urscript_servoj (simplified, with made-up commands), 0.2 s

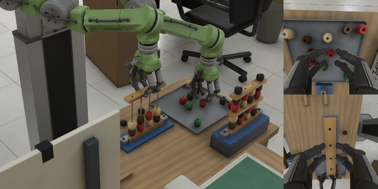R joints -27 -13 78 36 136 126 -18, 470 3 193, 0 0 -100, -100 -1 0, 22, tips 18 -19 146, 18 19 146, -18 19 146, -18 -19 146. L joints 12 0 30 62 37 -113 -155, 497 289 52, 0 0 -100, 100 1 0, 22, tips 19 19 146, 18 -19 147, -18 -19 146, -18 19 146. Torso joints 836. Base. Camera 1361 -853 1019, -60 57 -57, 67 74 3
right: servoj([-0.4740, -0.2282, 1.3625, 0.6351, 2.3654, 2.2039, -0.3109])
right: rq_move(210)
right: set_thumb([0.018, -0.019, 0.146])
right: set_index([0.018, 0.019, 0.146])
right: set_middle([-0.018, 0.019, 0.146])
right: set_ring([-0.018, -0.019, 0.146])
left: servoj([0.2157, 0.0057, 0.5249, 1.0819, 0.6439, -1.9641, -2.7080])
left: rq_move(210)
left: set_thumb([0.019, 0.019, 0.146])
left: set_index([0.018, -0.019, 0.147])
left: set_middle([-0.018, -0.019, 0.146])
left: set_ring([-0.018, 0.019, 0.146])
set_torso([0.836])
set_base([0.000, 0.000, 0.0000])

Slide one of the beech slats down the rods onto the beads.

right: servoj([-0.4717, -0.2239, 1.3436, 0.6395, 2.3766, 2.1853, -0.3024])
right: rq_move(240)
right: set_thumb([0.018, -0.004, 0.140])
right: set_index([0.018, -0.003, 0.137])
right: set_middle([-0.018, -0.003, 0.137])
right: set_ring([-0.018, 0.003, 0.137])
left: rq_move(211)
set_base([0.000, 0.000, -0.0001])
